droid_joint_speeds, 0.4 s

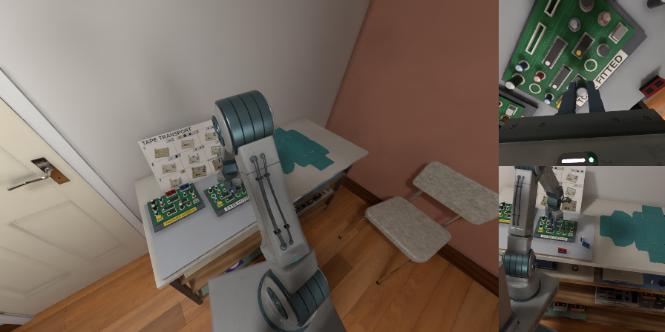R joints -19 30 -12 116 10 35 32, 503 73 84, 0 0 -100, -51 -86 0, 16. Torso joints 511. Base. Camera 3 128 727, 70 -20 -69, -27 -96 0

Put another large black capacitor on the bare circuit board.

[-0.29, 0.25, 0.04, -0.41, -0.01, 0.16, 0.12, 1.00, 0.000, 0.000, 0.000, 0.000]
